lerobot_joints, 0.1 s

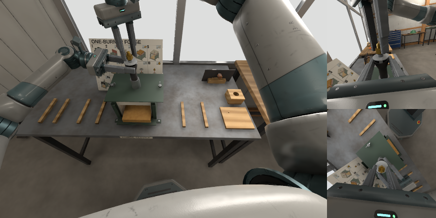R joints 107 9 -88 79 -75 98 -139, 622 31 1068, 0 0 -100, -49 87 0, 36. L joints 64 36 -60 86 142 -63 107, 622 24 1016, -20 -97 -14, -98 21 0, 51. Torso joints 631. Base. Camera 129 -13 1348, 59 -11 -80, -19 -98 0
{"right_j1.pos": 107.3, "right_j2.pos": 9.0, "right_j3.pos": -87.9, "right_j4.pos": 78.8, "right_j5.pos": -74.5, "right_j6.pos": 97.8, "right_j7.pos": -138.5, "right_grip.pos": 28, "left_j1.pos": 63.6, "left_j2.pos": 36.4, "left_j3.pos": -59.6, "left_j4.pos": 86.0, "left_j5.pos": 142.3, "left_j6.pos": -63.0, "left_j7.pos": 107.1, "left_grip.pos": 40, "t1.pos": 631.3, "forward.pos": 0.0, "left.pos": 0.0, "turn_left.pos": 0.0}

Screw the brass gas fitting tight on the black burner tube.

{"right_j1.pos": 108.4, "right_j2.pos": 9.2, "right_j3.pos": -89.8, "right_j4.pos": 79.0, "right_j5.pos": -73.1, "right_j6.pos": 96.0, "right_j7.pos": -120.4, "right_grip.pos": 0, "left_j1.pos": 63.5, "left_j2.pos": 36.4, "left_j3.pos": -59.6, "left_j4.pos": 86.0, "left_j5.pos": 142.4, "left_j6.pos": -63.0, "left_j7.pos": 107.0, "left_grip.pos": 32, "t1.pos": 631.8, "forward.pos": -0.1, "left.pos": -0.1, "turn_left.pos": 0.0}
